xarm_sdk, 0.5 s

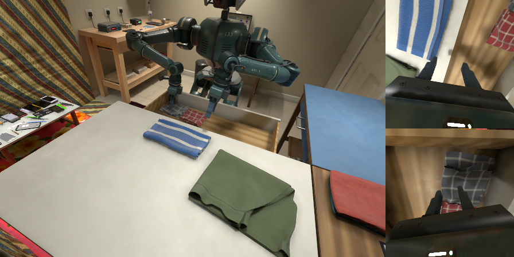R 360 -146 718, 4 -8 -100, -97 -23 -2, 38. L 544 132 859, 13 -14 -98, -99 -3 -13, 59. Base. Camera 1177 286 1275, -74 -26 -62, -39 92 7
right.set_servo_cartesian([359.7, -145.5, 718.0, -178.7, -4.8, -76.8])
right.set_gripper_position(296)
left.set_servo_cartesian([544.3, 131.6, 859.3, -172.4, -8.2, -89.4])
left.set_gripper_position(458)
base.move(0.0, 0.0, 0.0)

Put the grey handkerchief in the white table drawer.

right.set_servo_cartesian([365.7, -153.0, 711.0, -176.5, -5.7, -92.8])
left.set_servo_cartesian([544.2, 131.4, 859.1, -172.4, -8.2, -89.4])
base.move(-0.1, -0.1, 0.0)
